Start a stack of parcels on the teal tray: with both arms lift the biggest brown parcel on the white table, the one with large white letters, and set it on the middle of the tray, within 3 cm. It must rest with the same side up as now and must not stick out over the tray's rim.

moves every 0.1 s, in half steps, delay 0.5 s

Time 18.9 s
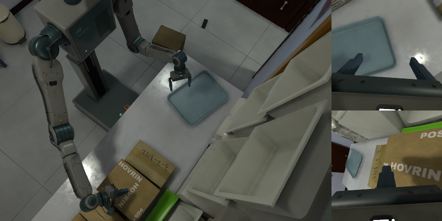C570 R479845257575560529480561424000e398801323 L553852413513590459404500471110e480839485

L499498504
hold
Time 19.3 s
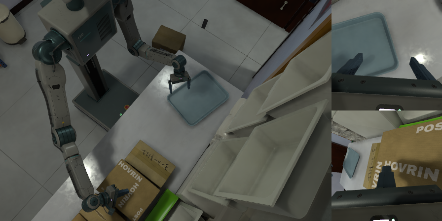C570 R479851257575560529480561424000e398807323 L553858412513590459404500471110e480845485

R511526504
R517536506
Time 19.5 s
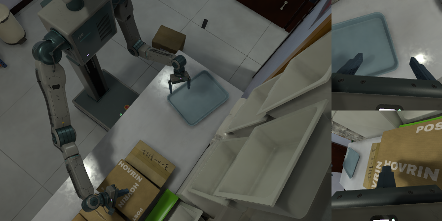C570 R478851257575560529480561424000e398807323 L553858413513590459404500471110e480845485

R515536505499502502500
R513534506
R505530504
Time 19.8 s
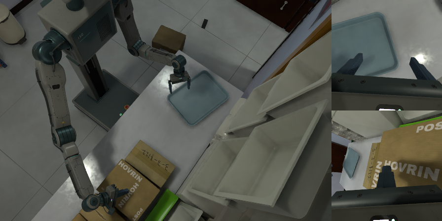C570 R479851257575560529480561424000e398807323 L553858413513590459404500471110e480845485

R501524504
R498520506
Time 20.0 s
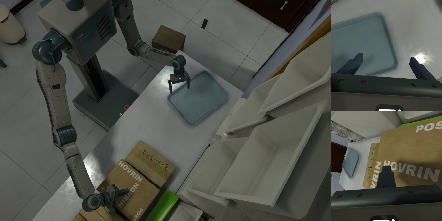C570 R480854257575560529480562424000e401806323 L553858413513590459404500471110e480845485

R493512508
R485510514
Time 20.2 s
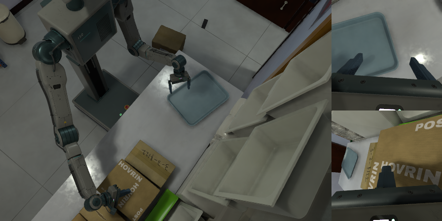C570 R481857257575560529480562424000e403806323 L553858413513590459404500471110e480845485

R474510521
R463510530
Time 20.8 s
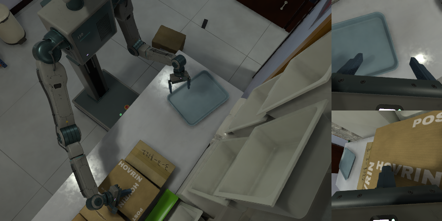C570 R481861258576560527480561423000e402807323 L553858413513590459404500471110e480845485

R420512560
R414510565
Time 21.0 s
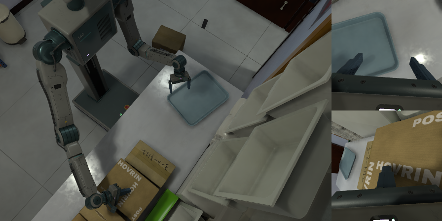C570 R479861260576559527480561423000e397811325 L554858413512590459404500471110e480845485

R411510566
R411510568
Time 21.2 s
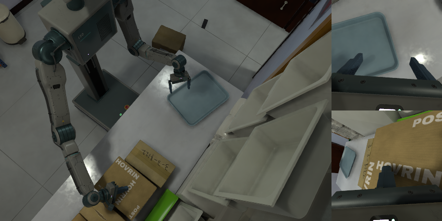C570 R475861263576559527480561423000e389814328 L553858413513590459404500471110e480845485

R411512568
R411510568
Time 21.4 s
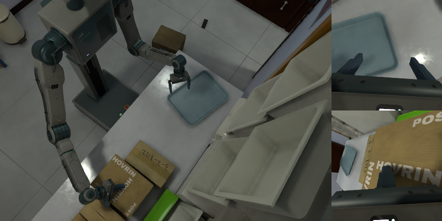C570 R469861266576559527480561423000e380817330 L553858413512590459404500471110e480845484

R411510568
R411510568
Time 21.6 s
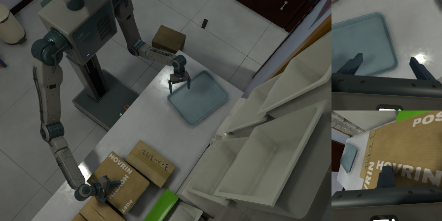C570 R463861271576559527480561423000e370818333 L553858413512590459404500471110e480845485

R411510568
R411510566
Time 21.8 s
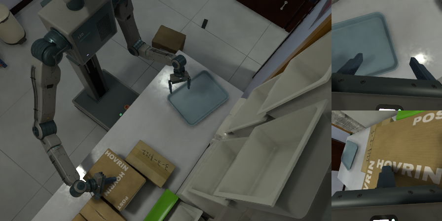C570 R458861275576559527479561423000e365818334 L553858413513590459404500471110e480845485

R413510567
R416510563
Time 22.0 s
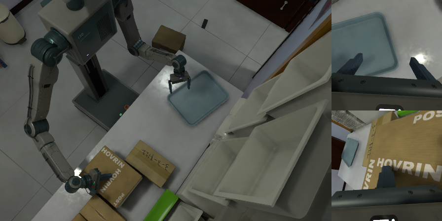C570 R450861281576559527480561423000e350814337 L553858413512590459404500471110e480845484

R425510558
R431510551
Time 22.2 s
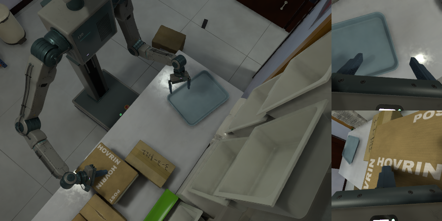C570 R445861284576559527480561423000e345812338 L553858413512590459404500471110e480845484

R441512546
R449510540501498504500
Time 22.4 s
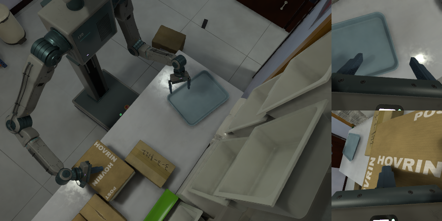C570 R436861290576559527480561423000e332803339 L553858413512590459404500471110e480845484

R457510535
R466510527
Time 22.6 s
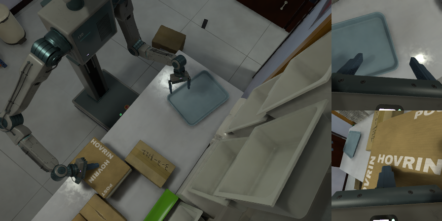C570 R430861295576559527480561423000e325796339 L553858413513590459404500471110e480845484

R475510519
hold
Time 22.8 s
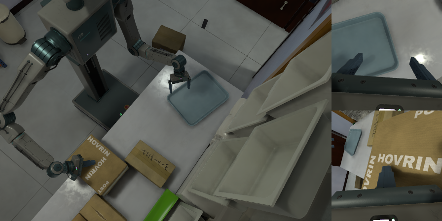C570 R426861298576559527480561423000e321790338 L553858413513590459404500471110e480845484

hold
R489510509
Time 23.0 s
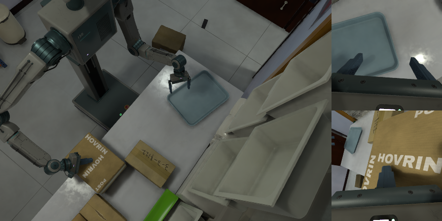C570 R422861301576559527480561423000e319784337 L553858413513590459404500471110e480845484

hold
hold
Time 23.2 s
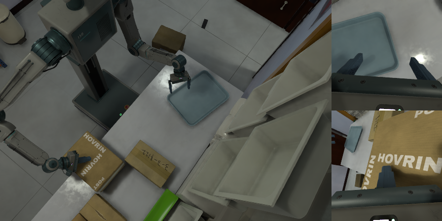C570 R420861302576559527480561423000e318782336 L553858413513590459404500471110e480845484

R499496504
R511486497
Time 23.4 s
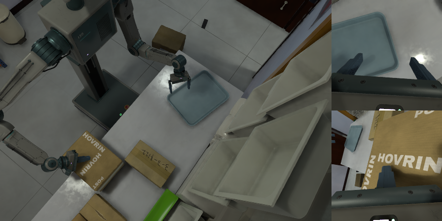C570 R420861303576559527480561423000e318781336 L553858413513590459404500471110e480845484

R527484488
R540486479
R542498480
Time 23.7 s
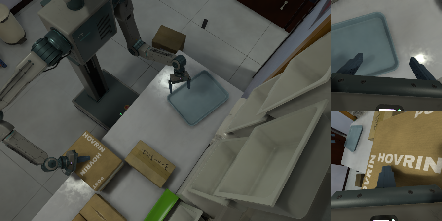C570 R420861303576559527480561423000e318781336 L553858413513590459404500471110e480845484

R535508484
R521518492
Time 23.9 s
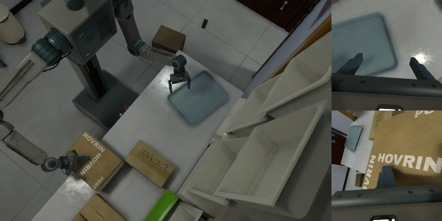C570 R420861303576560527480561423000e318781336 L553858413513590459404500471110e480845484

R507520498
R496518505
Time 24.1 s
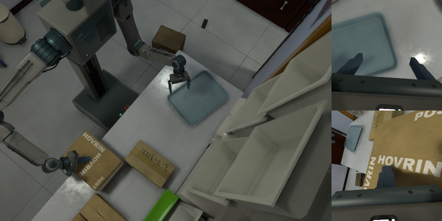C570 R423860301575560528479561424000e319784336 L553858412513590459404500471110e480845484

R490516511
R481516519 L501502498
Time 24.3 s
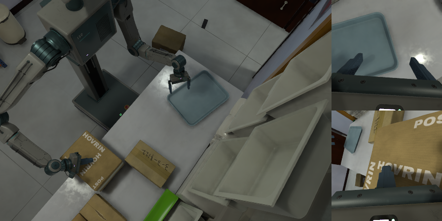C570 R426860299575560528479561424000e322790338 L553858413513590459404500471110e480845485

R473516525
R467516531
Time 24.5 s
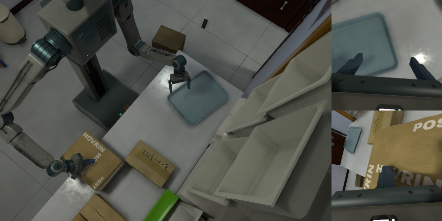C570 R427861298575560528479561424000e323794338 L553858413513590459404500471110e480845485

R467516529
R474516523 L497496501
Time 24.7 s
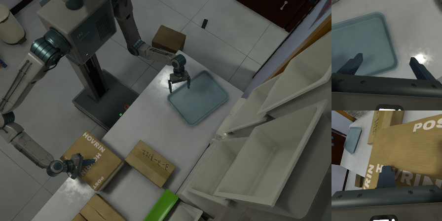C570 R427861298575560528480561423000e323794339 L553858413513590458404500471110e480845485

hold
hold
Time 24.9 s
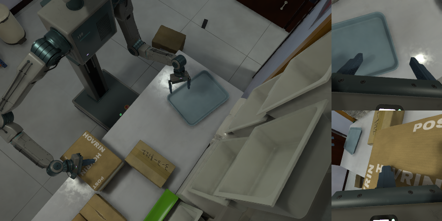C570 R426861299576559527480561423000e322791338 L554858413512590459404500471110e480845484

R489516507
hold
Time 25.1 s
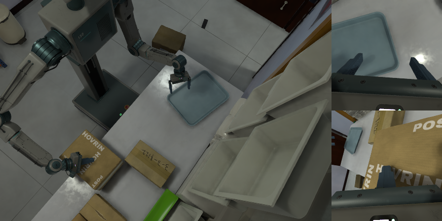C570 R424861301576559527480561423000e320788338 L553858413513590458404500471110e480845484

L498496499
R491514510
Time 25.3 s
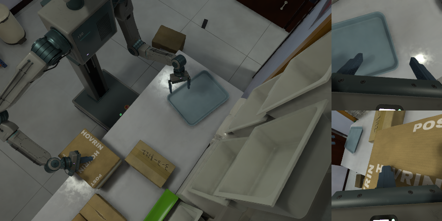C570 R423861302576559527480561423000e319787338 L553858413513590458404500471110e480845484

R495514515
R502514526
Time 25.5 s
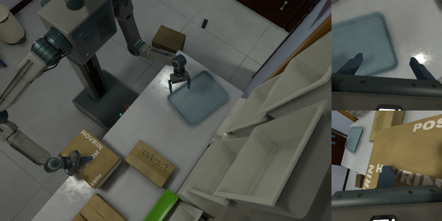C570 R423861302576559527480561423000e319787338 L553858413512590458404500471110e480845484

R511514537 L498498499
R522514549
R530514556
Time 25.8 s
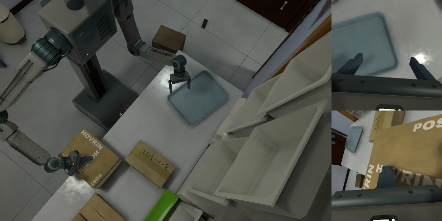C570 R423861302576559527480561423000e319787338 L554858413512590458404500471110e480845484

R540514565
R546514572
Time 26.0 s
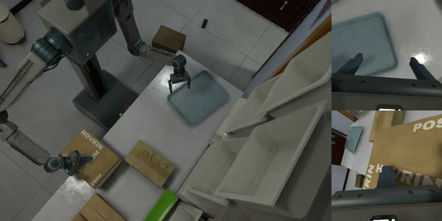C570 R423861302576559527480561423000e319786338 L553858413513590459404500471110e480845484

R553514578 L501500498
R556514585
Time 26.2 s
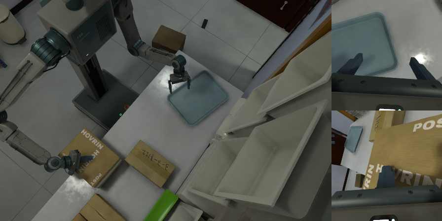C570 R424861304576559527480561423000e319787338 L553858413513590459404500471110e480845484

R562514589
R564514594 L502500501
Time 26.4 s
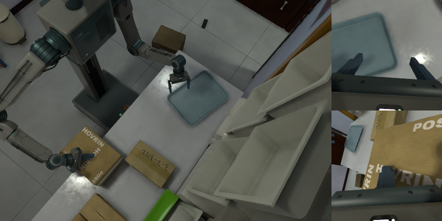C570 R426861308576560527479560423000e319789340 L553858413513590459404500471110e480845484

R566516595
R566516595
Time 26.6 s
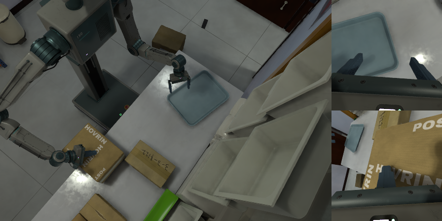C570 R430861313575560527479560423000e319792342 L553858413513590459404500471110e480845484

R566516595
R566516595
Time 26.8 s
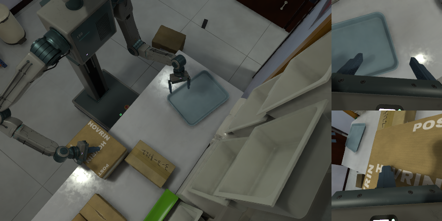C570 R435861320575560527479560423000e319797345 L553858413513590459404500471110e480845484

R566516595
R566516595
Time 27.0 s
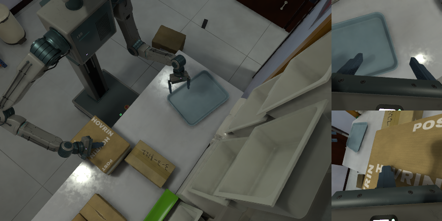C570 R438861325575560527480560423000e320801348 L553858413513590459404500471110e480845484

R568516595
R568516595
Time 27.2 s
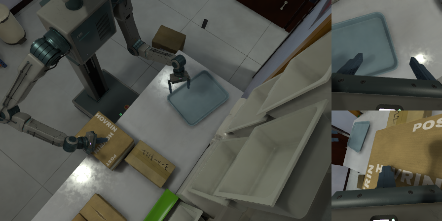C570 R445861334575560527480560423000e324812356 L553858413513590459404500471110e480845484

R566516595
R566516595
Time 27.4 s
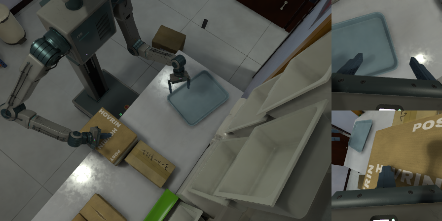C570 R450861340576560527480560423000e327820363 L553858413513590459404500471110e480845484

R566518595
R566518595
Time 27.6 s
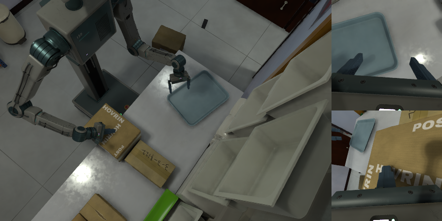C570 R454861346576560527480560423000e330823367 L553858413513590459404500471110e480845484

R565518592
R560518587
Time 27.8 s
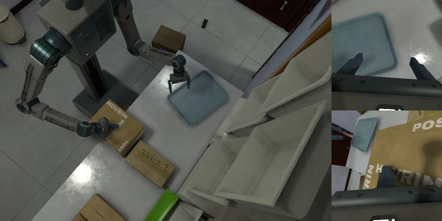C570 R460861355576560527480560423000e339834380 L553858413513590459404500471110e480845484

R556518581
R550518573
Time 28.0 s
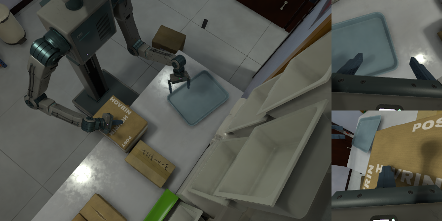C570 R465861362576560527480560423000e346840390 L553858413513590459404500471110e480845484

R542518564
R537518556
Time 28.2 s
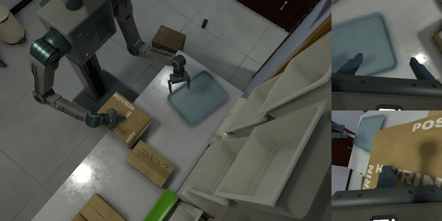C570 R470861369576560527480560423000e354844401 L553858413513590459404500471110e480845484

R531518548
R525518540
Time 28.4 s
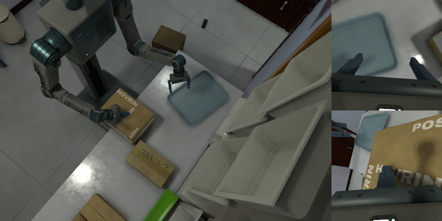C570 R475861375576560527480560423000e361846411 L553858413513590459404500471110e480845484

R517518531
R510518522
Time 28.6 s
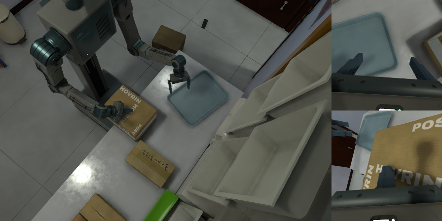C570 R479861380576560527480560423000e367846419 L553858413513590459404500471110e480845484

hold
hold
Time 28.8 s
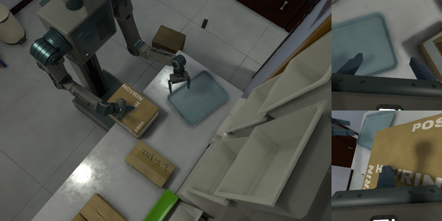C570 R481861383576560527480560423000e370846422 L553858413513590459404500471110e480845484

hold
hold
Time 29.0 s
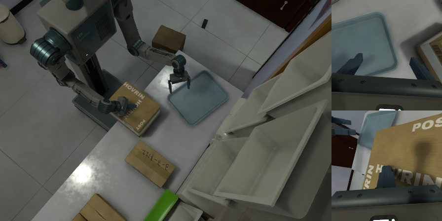C570 R483861386576560527480560423000e373846427 L553858413513590459404500471110e480845484

R501498511 L499500497497504501460
R497476510 L497500495495508503460
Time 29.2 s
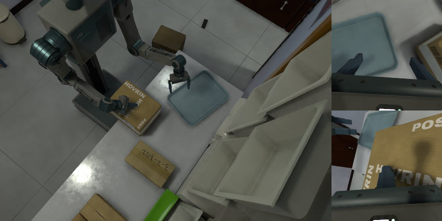C570 R484861387576560527480560423000e375845429 L553858413513590459404500471110e480845484

R491448508503498503500 L495498490491512501460
R482426503506500502500 L490496486489514503500
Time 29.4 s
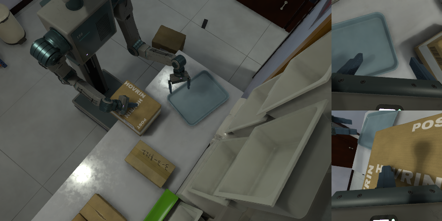C570 R484861387576559527480561423000e375845429 L553858413513590459404500471110e480845484

R468432502518508504500 L484494478486520504460
R456454505532516506500 L479494468484526505460
R449478509547524511500 L476494463479532506460
